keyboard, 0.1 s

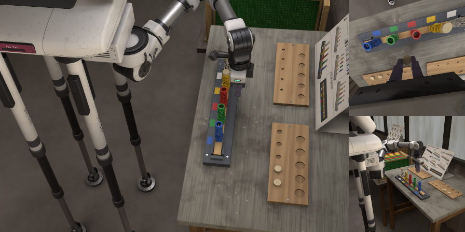R 118 1308 1141, 0 100 0, 15 0 99, 22. Base. Camera 2352, -6 78 62, 100 7 0

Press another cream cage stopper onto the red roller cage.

> a9 f2 w12 x10
